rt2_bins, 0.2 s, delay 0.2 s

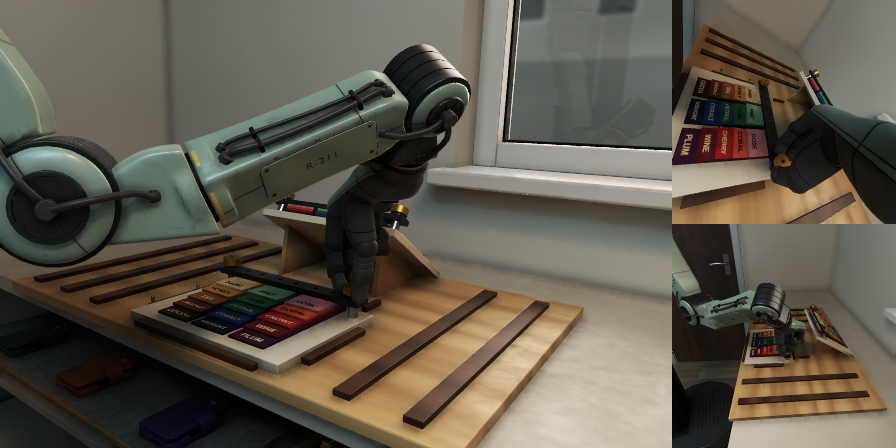R 468 -348 71, 0 0 -100, 80 61 0, 19, tips 20 36 149, 30 74 149, 8 75 149, -13 48 79. Camera -167 -533 277, 93 31 -20, 32 -95 3

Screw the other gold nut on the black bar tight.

0 128 128 128 128 128 69 250 128 126 129 128 128 128 128 129 128 128 128 126
